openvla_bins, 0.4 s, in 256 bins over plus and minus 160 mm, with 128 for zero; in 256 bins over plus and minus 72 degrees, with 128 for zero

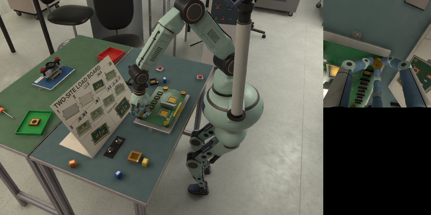R -104 36 1334, -1 73 68, -81 -40 42, 19, tips 0 -18 146, 15 10 146, -15 9 146. Base. Camera 987, 1 -73 -68

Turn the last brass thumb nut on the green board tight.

128 128 128 128 144 143 8 128 128 128 128 128 128 128 128 128 128 128 128
